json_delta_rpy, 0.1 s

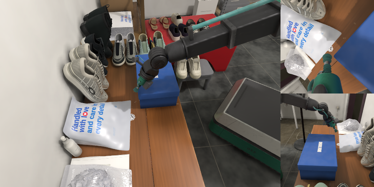R 590 597 570, 34 39 -86, 9 -92 -38, 40. Camera 238 917 1101, 46 -46 -76, -75 -66 -6

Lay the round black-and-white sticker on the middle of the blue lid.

{"arm": {"position": {"x": -1.7, "y": 14.1, "z": -11.2}, "rotation": {"roll": -3.0, "pitch": 2.5, "yaw": 0.6}}}
